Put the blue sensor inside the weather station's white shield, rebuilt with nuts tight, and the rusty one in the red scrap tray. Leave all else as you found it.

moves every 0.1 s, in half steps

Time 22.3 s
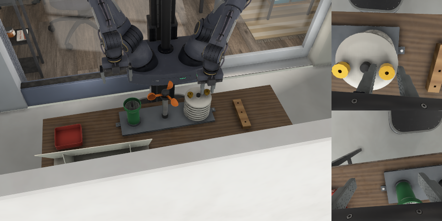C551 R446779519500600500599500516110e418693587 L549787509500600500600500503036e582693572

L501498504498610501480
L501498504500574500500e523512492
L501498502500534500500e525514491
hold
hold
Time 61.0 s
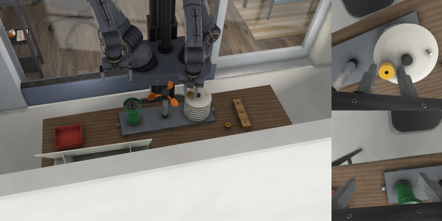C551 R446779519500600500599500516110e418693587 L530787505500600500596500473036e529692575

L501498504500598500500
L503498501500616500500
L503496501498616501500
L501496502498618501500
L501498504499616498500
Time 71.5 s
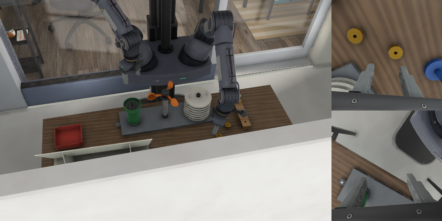C551 R464785530494600504559501581070e422691583 L557810476488599506458500409044e559710538

R586528533505396509500 L458496561514594523500
R588530526505396509500 L461506558516590520500
R588530520501398508500e596480471 L474520545515572514500
R590528515499398509500 L484530533512552509500
R586526508498404507500 L492532520506526504500
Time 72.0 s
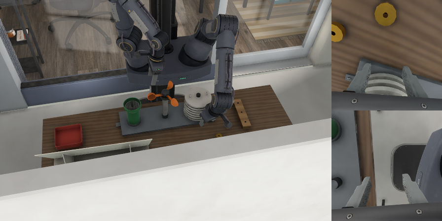C551 R487794535484598494467500594055e446685574 L550815487485595528411500454055e564714536

R584528502498406505500 L494528513
R585528495496404506500 L496516506
R590530492493402505500 L499502503
R597534485491396503500
R597534481490394501500e570514477
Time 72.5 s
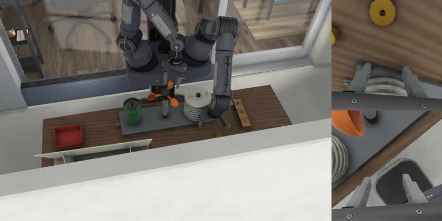C551 R511803533492597476404499529055e467686568 L549818488485595528411500455055e563715535

R595536475489396500500
R588538473490402497500
R570540475492418496500
R546540480495440498500
R524534483495468498500
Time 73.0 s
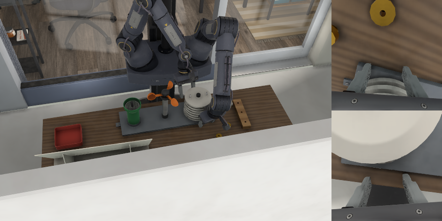C551 R530815528513595472410499457055e482692559 L549818488485595528411500455055e563715535

R509530488
R501516496
hold
hold
R498498501500500500500
hold
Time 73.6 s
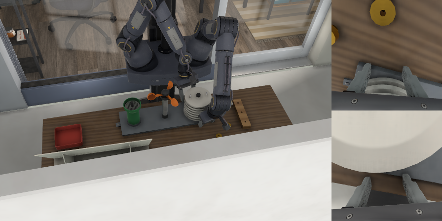C551 R531818526514595471410500455055e487694558 L549818488485595528411500455055e563715535

hold
hold
hold
L496496501
hold
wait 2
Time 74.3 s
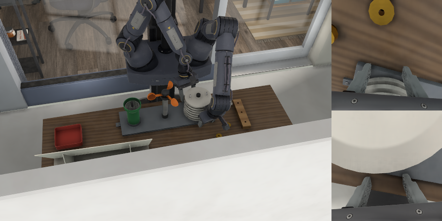C551 R531818526514595471411500455055e487694558 L549818488485595528411500455055e563715535

R502496493 L495498510
R505496485 L492498520
R507498483 L490496520
R509498484 L490498520502500499500
R508496487499500498500 L491500518
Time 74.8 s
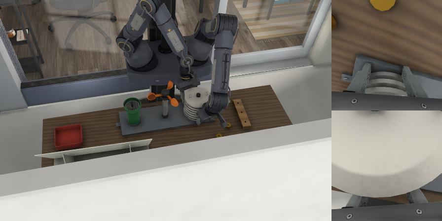C551 R532818522514595471410500455055e486695555 L547818492486595528411500455055e563713536

R504498488 L493500515503500501500
R504498488497500497500 L493500515
R507494489 L493502515505500502500
R507494489 L491502516
L491500516
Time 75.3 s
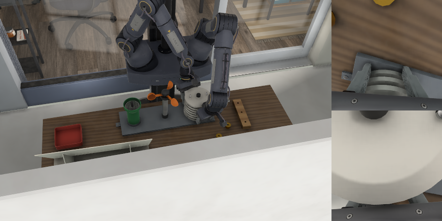C551 R533818522514595472410500456056e486695554 L547818493486595529411500455055e563713537

R506492487495498498500 L493498517505498502500
R504490488495494498500 L493496517505496502500
R504488488 L493496517505496502500
R506488487495496498500 L493496515505496502500
hold
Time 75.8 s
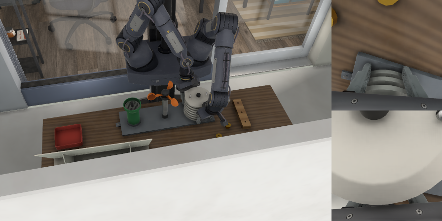C551 R532818522514595472412500453055e485695553 L547818493485595528412500453055e563712537

R506488487494498496500
R508488487494502496500 L491496516504502501500
R509488488495504498500 L490496514506506500500
R511490490493506498500 L488496515507508502500
R511494490493508498500 L488498513507508502500
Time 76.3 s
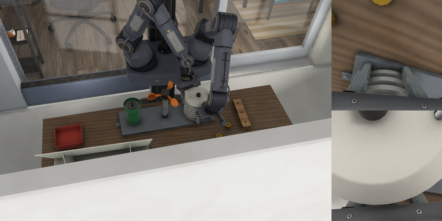C551 R533817522513595471410500457056e485695553 L547817493486595528410500457055e563712537

hold
R509492488
hold
hold
R507480489497498497500 L491486516505498502500
R506466487497494497500 L493472515507496502500
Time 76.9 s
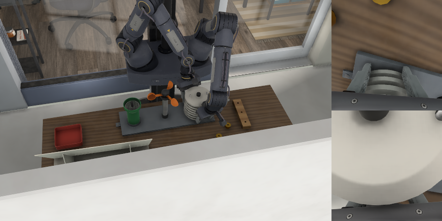C551 R533816522513595472410500457055e485695553 L547817493486595528410500457055e563712538

R506454487 L491460516508496504500
R507450489 L491456516
R507448491 L491454516505500502500
R507448489 L490454514
R507448489e471488514 L490454514
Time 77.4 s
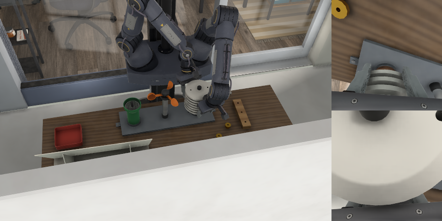C551 R532804522513595472410499455056e474691554 L547804493486595529411501455055e563707542

R507446489 L490452514
R507446489 L491452516
R509446488 L490452514
R507448489 L488452515
R507446489 L488452515
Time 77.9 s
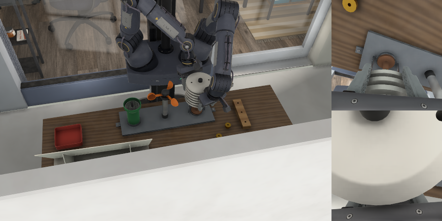C551 R532792522513595472410499455056e466689557 L547792493486595529411501455055e564703547

R507446489 L488452515
R509448488 L490452514
R511452490 L493456515
R516456490 L498460518
R530466496494498496500 L512472521
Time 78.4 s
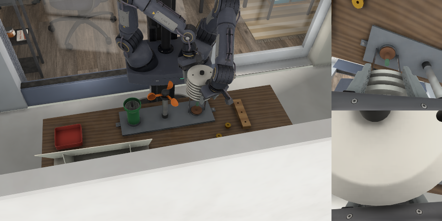C551 R534781522513595472411499455056e461687560 L548781493487595529411501455055e564700550

R548478498 L530484525
R565490503494496496500 L550494529506496504500
R575498503496494495500 L563502533506494504500
R578502504496492495500 L567506534506492504500
R578504504494490496500e559514494 L567508534506492504500
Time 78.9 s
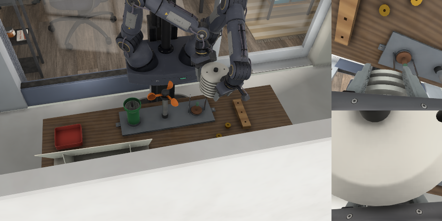C551 R550781526514595473413499451056e472690557 L566782498485595528413500451055e571698555

R578506504494490494500e558516497 L567512534505490502500
R576508505495488493500e557520493 L568514536505488502500
R575510503496486495500 L565514534505488502500
R575510503494486496500 L567514534505486502500
R575512503494486494500 L565518534506486504500
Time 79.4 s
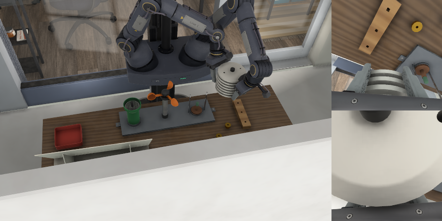C551 R568786530517595475418499442056e487695555 L587786504482595526419500442055e579699559

R575514503495484493500 L566520536506484504500
R575516501495484493500 L565520534505484502500
R573516502495484493500 L563520533503486503500e520510495
R573518502495484493500 L561524534504486505500
R573520502495484493500 L561528534506484504500
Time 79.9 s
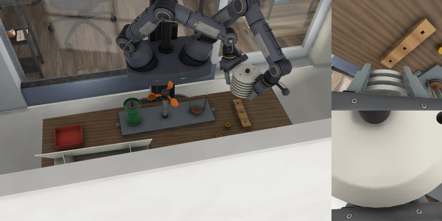C551 R585793533521595478427500432056e500703553 L607793510478595523427500431055e586701559

R573524502495486493500 L560532532506486504500
R571526503496486495500 L556534531504488505500
R568532501496488495500 L551538531503488503500
R566536502495488493500 L549542530505488502500
R562542501495490491500 L543550527506490504500
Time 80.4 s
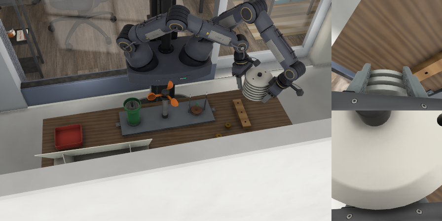C551 R601804536523595481435500424056e514715552 L625803516476595521435500424055e594707556

R557548499495492493500 L536558523504492505500
R544548497495494493500 L522558520
R533546497495496493500 L508554516504496505500
R521536495 L496544514
R514524493495498493500 L489532512
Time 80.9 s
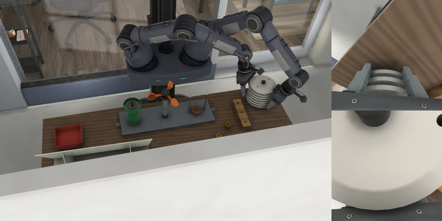C551 R607818538523595481437500422056e523727552 L632817518475595520438500422055e601716551

R512514492 L487524511
R512510492 L484520510
R512500492 L484512510
hold
R510494492
hold
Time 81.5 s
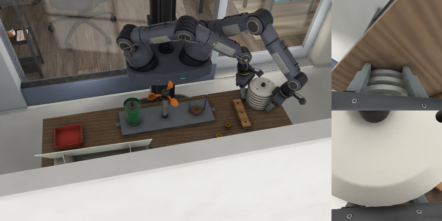C551 R608821537524595481437500422056e524729552 L633821518475595520438500422056e602718550

L486500509
R507496495 L490498508503500503500
R502496499497498497500 L494496502500500500500
R494496506 L501494497
R483494512499498498500 L510492492
R472488516
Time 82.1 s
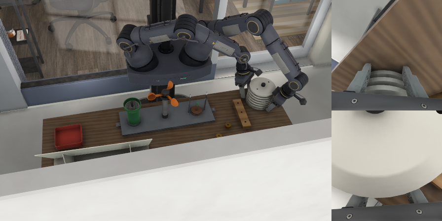C551 R606820539525595480438500422055e523727553 L634820517475595520437500422055e602719550

R460482514500500500480 L503496497
R439476507 L498496501
R420474494e450440496
R410470472
R407466452501504502500
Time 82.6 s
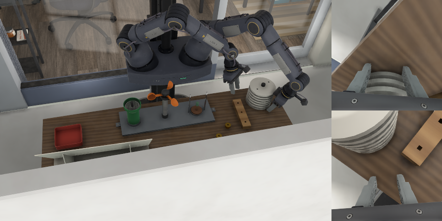C551 R589815537525595480438500422035e511713552 L634820516475595520438500422055e602719549

R409466428506530504500
R420468416512558509500
R430470410515568512500
R442470412514566510500
R448476425513558508500
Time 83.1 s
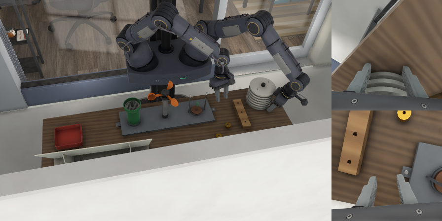C551 R569807515509598482409501458035e499708544 L634820516475595520438500422055e602719549

R455478439512548504500
R455480450510544503500
R452480460510542503500
R439478473511544500500e473488495
R428476489510546499500
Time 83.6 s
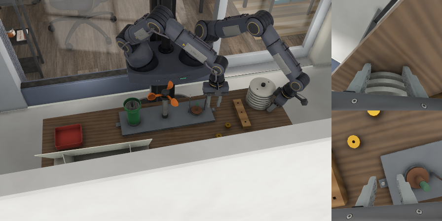C551 R558803502501599490400500496035e493707539 L634820516475595520438500422055e602719549

R427478511510546499500
R435484525512544498500
R449488531510536499500
R462492526506526500500
R480494516504514499500
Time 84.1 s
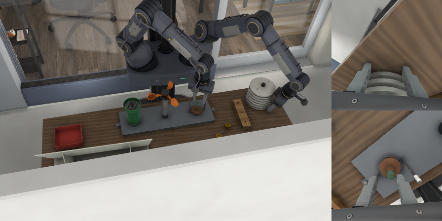C551 R541799506500600499407500536035e482700542 L634820516475595520438500422055e602719549

hold
hold
hold
R497508503
R495520504
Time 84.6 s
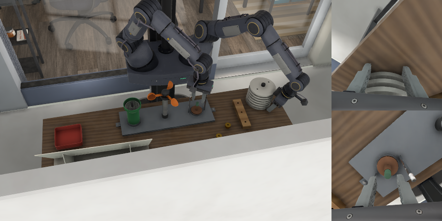C551 R540799507501600500408500538035e482700542 L634820516475595520438500422055e602719549

R497526503
R497524503
R498522501
R498518501500500500472
R499510503
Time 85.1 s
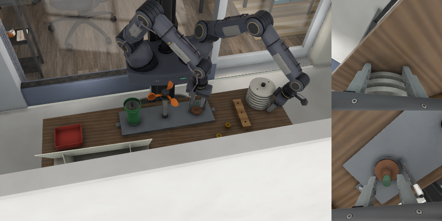C551 R540806507500600500408500538035e484702540 L634820516475595520438500422055e602719549

R499502503
hold
hold
hold
hold
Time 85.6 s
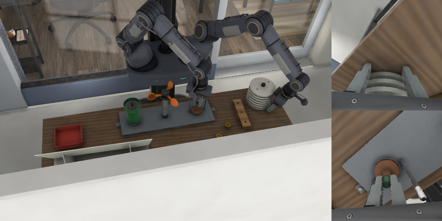C551 R540807507500600500408500538012e485702540 L634820516475595520438500422055e602719549

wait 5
R496498501
hold
hold
R496496501
hold
L499494498
R497482499 L504488488499502498500
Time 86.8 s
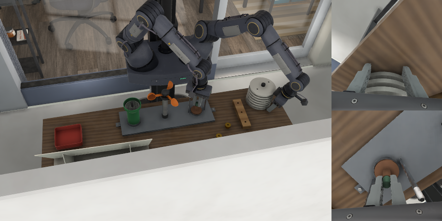C551 R539807507500600500408500538012e484702540 L634820516475595520438500422055e602719549

R499468492 L502480476499506498481
R499460473498502501500 L481474464497514497500
R497460456498504501500 L458474453496520495500
R489460445500506500500 L441474447496522495500
R481464441500506500500 L433476447494524496500
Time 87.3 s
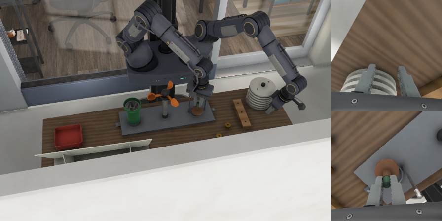C551 R539798498500600500409500541012e482702538 L628815505481596521427500431036e597718546

R474466444500506500500 L424474446494528494500
R463468443500506500500 L416472443494530494500
R447470440500508500500 L410474438492530496500
R433472437498508501500e474502486 L405474436492532496500
R428478445498506501500e471500489 L401474435492534494500
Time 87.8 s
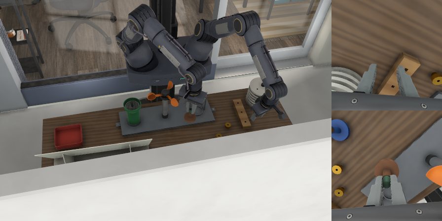C551 R528790482500600500411500546012e476703534 L606809488491598518411500454036e585714542

R426482452500506500500e466500489 L396472433490536495500
R427486462500506500500 L398476434490534497500
R429490466500506500500 L398476432491534499500
R424492470500508500500 L393478432489536500500
R413492469498508501500 L391478430489536500500
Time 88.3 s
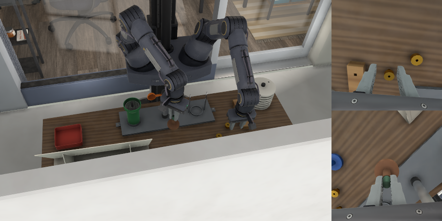C551 R508787470500600500414500552012e466703532 L578803469499599511401500486036e571716536

R399494472498508501500 L391480432489536500500
R393494472500508500500 L394482433489536500500
R390496477500508500500 L400488438490534501500
R388500482500510500500 L412496444490530501500
R387502485500510500500 L435504459492522501500
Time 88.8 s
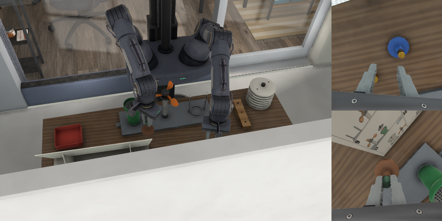C551 R479787463500600500419500558012e452702532 L550800451501600502402501518036e557726527

R388502489500508500500e463502503 L460510478494514502500
R389502492499508503500 L484508491
R389504497499510503500
R386504500500510500500 L501498502500500500500
R389504503500508500500
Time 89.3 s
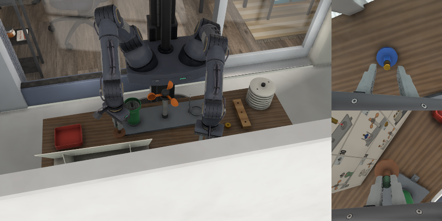C551 R448789460500600500424500565012e441702534 L545802447500600500403500524036e554730524

R386508506500508500500
R391508509500508500500 L503496503
R391508511498508501500
R388510514499510503500
R388512518501510502500
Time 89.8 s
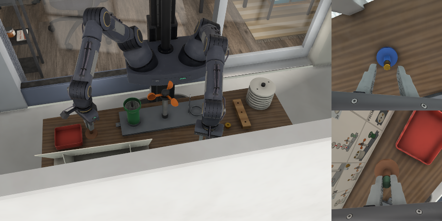C551 R417792462500600500430500571012e430705535 L545802447500600500403500524036e554730524

R392514519500508500500
R399518521498508501500
R408520522498508501500e472522493
R438518517500506500500
R464516513501504502500
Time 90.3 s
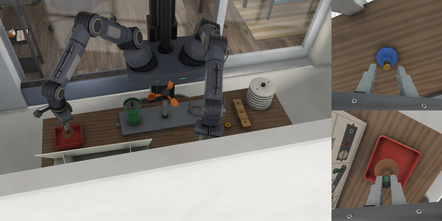C551 R392797466500600499435500576012e421710534 L545802447501600500403500524036e554731524

R484508508
hold
hold
hold
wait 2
R505494502 L503496503
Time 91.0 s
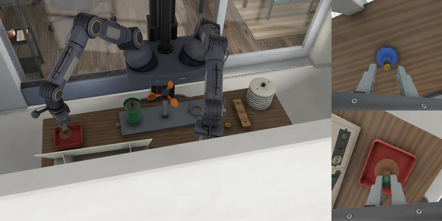C551 R389800467499600500436500577012e421711533 L545802447501600500403500524036e554731524

hold
hold
hold
R501508502499500498500 L502508506
R501522504 L501518508
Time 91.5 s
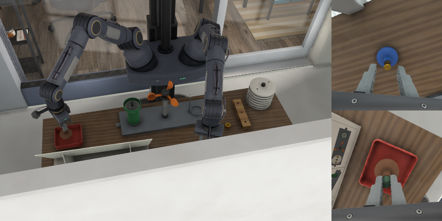C551 R389800467500600500436500577012e421711533 L545802447500600500403500524036e554730525

R503528503 L502524506
R503526501 L501524504
R503524501 L503524503
R501520504500500500524 L501520504500500500471
R501510504 L501510504
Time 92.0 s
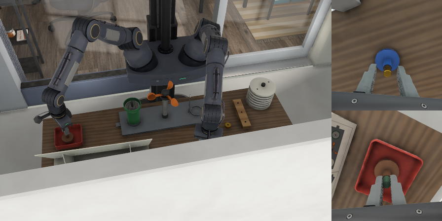C551 R390809467500600500436500576012e419714531 L545810448501600501403500524036e555732524

R501502502 L501502502
hold
hold
hold
hold
hold
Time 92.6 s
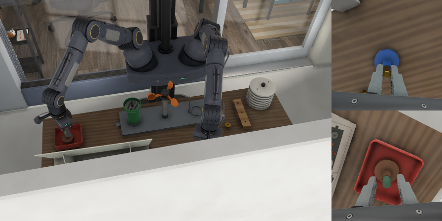C551 R389809467500600500436500577036e419714531 L545810448501600500403500524012e555732524

L502478506
L501458515
L499454539498502501500
L496460567500504500500
L494466591500506500500
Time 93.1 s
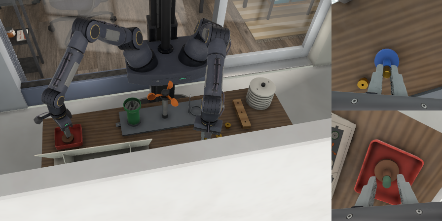C551 R389809467500600500436500577036e419714531 L544802456500600500403501526012e556720530

L494474604
L494480608501504502500
L492486611503506501500e509436569
L492490611502506499500
L494494608502506499500
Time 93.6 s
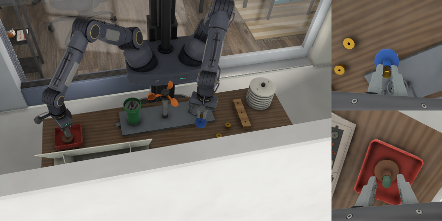C551 R389809467500600500436500577036e419714531 L542798481500600499405500530012e560700551

L495500599
L496504591501504502500
L496512573500504500500
L497518558
L499522532502502499500
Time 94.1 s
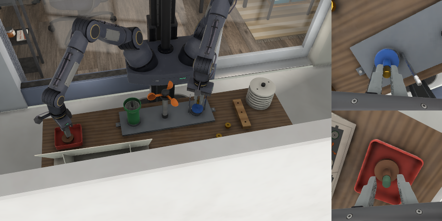C551 R389809467500600500436500577036e419714531 L540801506500600499406501534012e563692563

L499520515
L500512506
hold
hold
L503496501
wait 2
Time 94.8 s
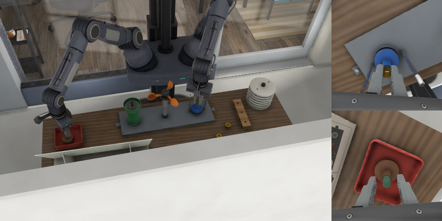C551 R389809467500600500436500577036e419714531 L540804508500600500406500535012e562693562

L502502499
L502506499
L500508500
L501508502
L503508501
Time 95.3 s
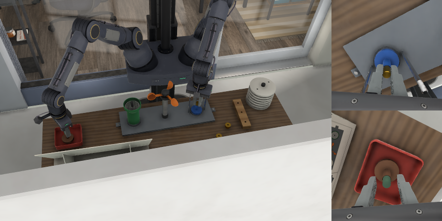C551 R389809467500600500436500577036e419714531 L540806507500600500406500535012e561694561

L503506503
L501502504
hold
L501498502
hold
R503494501
R501476502
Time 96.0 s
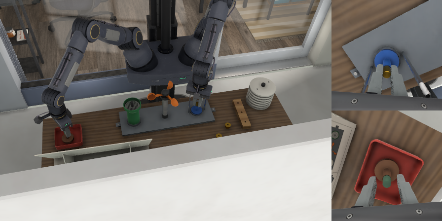C551 R390809467500600500436500577036e419714531 L540807507500600500406500535012e561694560

R504460505
R517460517499494503500
R531468534499484503519 L503498501
R552476552497476503500
R573482568495470504500
